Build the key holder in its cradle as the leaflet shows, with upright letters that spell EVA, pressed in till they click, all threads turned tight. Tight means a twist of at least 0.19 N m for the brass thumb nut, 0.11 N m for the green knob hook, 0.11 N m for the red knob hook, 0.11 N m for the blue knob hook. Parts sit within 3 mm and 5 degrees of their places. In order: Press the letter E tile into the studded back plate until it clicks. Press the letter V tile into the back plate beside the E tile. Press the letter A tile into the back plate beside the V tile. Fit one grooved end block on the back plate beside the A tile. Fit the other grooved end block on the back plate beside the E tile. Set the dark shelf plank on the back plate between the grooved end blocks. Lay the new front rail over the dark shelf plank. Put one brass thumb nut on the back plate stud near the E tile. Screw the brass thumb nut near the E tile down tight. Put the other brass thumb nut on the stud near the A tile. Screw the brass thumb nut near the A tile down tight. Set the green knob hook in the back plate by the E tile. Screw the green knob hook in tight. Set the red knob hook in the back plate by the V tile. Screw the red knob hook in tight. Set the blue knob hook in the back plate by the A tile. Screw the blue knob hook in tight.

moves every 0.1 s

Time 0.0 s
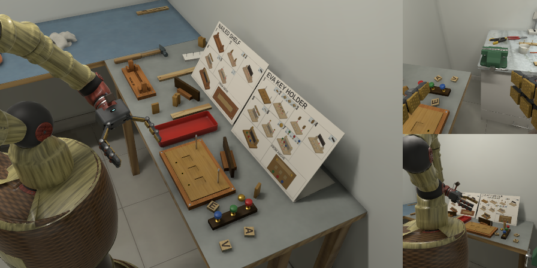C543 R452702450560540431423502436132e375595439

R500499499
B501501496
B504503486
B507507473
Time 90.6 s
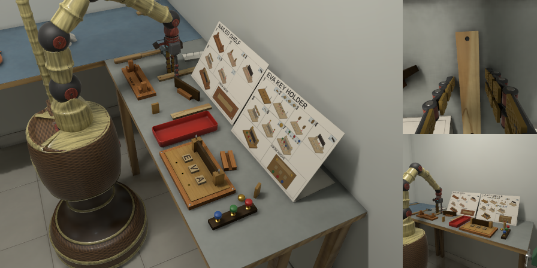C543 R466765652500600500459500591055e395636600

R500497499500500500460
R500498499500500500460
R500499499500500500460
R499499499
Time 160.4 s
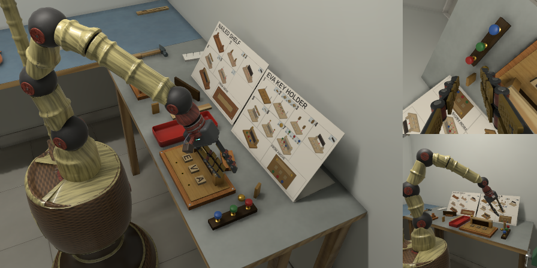C543 R517724454551584484423554534038e390625501

hold
hold
hold
hold
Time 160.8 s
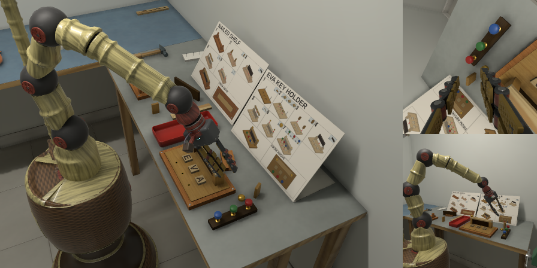C543 R517724454551584484423554534038e390625500

hold
hold
hold
R500498501498495505500
R504499502496488510500
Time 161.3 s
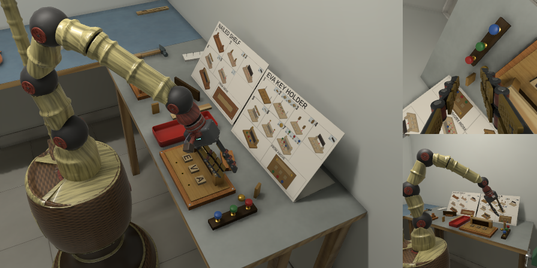C543 R517724454550585484420552531038e392625500

R511501503495480516500
R517503503494473521500
R523507504495469524500
R527513505497467524500
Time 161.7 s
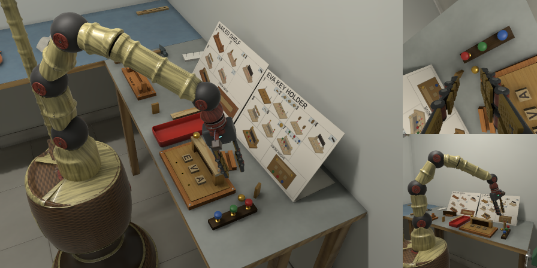C543 R524726455528596491404527496038e410628494

R525524505500468521500
R519535504502471518500
R511545503502479512500
R505550502502488507500
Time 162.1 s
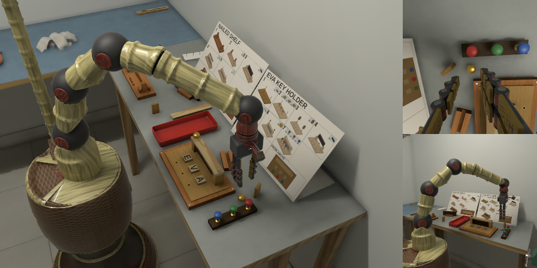C543 R533741456502600499410502457038e435639487

R500543502
R499531501500499500500
R499514500
R498504500
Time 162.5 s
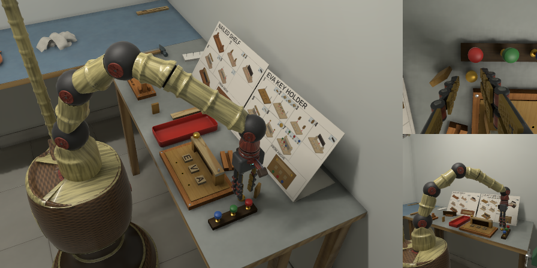C543 R534756457499600500411500453038e441644486

hold
hold
R498502501
R497507502500499500500
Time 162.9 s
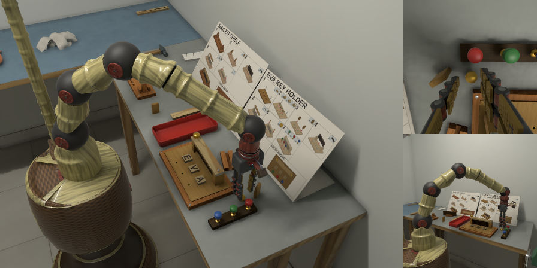C543 R534756457500600500411500454038e441644486

R496513503
R495515502500499499500
R496514501
R497509501
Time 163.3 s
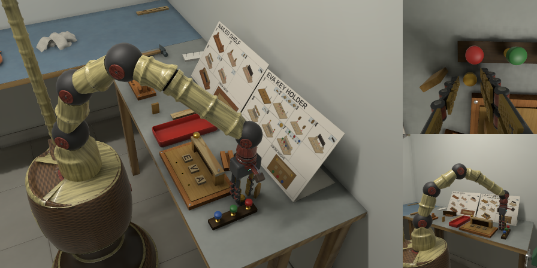C543 R532763457500600500412500452038e441645485

R499504501
hold
hold
R498498500500500500462
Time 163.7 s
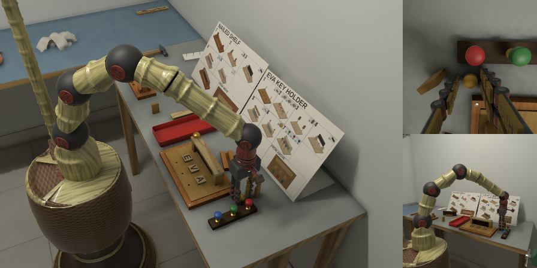C543 R532764458501600500412501452038e442646485

hold
hold
hold
hold
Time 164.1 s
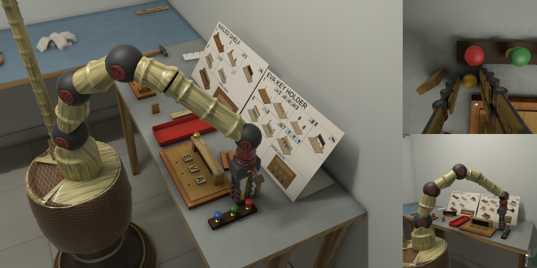C543 R532764458500600500412500452032e442646485

hold
hold
hold
hold
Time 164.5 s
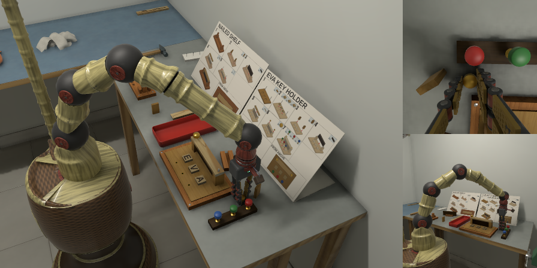C543 R532764458500600500412500452024e442646485

hold
hold
hold
R499487501
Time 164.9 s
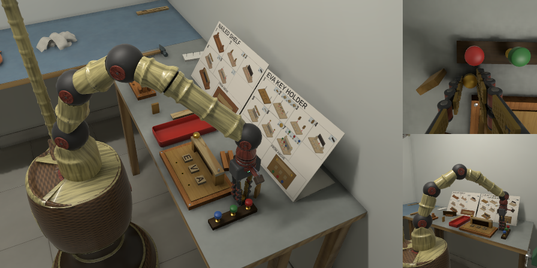C543 R532764458500600500412500452024e442646485

R498475501
R497459502500498499500
R492450505500494500500
R482448512500488500500
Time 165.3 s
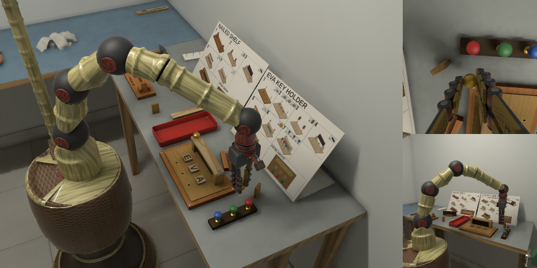C543 R531747459501600500415501447024e436641487

R471455520500482501500
R464470525500479501500
R463482526500480501500
R469493522500483501500
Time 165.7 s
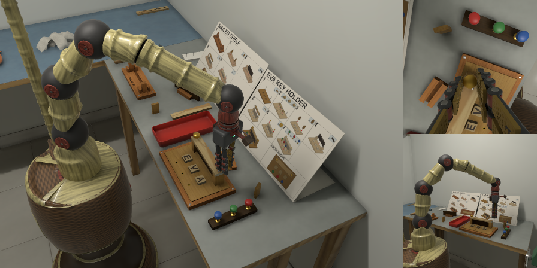C543 R518737468501600500431500428024e421632494

R478496515500487501500
R489499508
hold
hold
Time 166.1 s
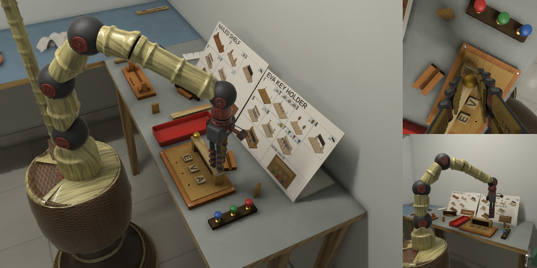C543 R513736472500600500439500420024e417630496

hold
R497504500500499500500
R497510500
R498510500
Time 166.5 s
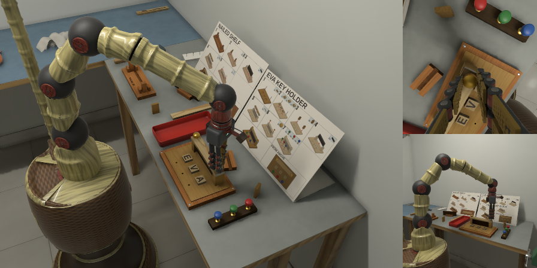C543 R513739472499600500440500420024e417630495

R499505501
R499501501
hold
R498499501
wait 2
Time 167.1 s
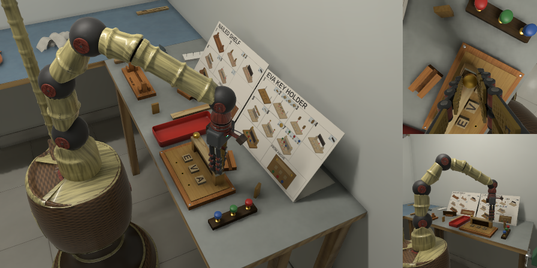C543 R513740472500600500440500420024e418631495

R498499500
hold
R499498499
R499498500
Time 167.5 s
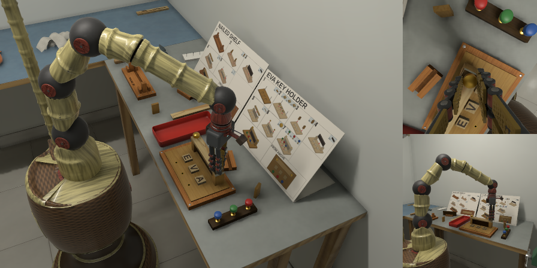C543 R513741472500600500440500420024e418631495

hold
R499499501
R499501501
hold
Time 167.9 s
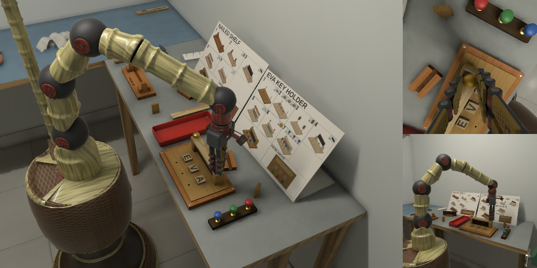C543 R513741472500600500440500420024e418631495

R498502501
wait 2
R498498501
R498495501
R498494501
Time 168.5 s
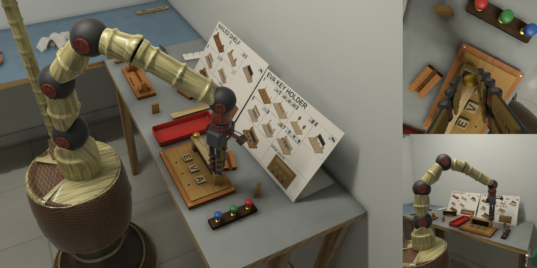C543 R513741472500600500440500420024e418631495

hold
hold
hold
hold
hold
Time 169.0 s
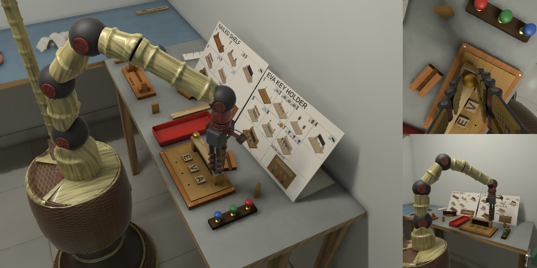C543 R513740472500600500440500420024e417630495

hold
R499499501
R499500502
R499501502
R498500502
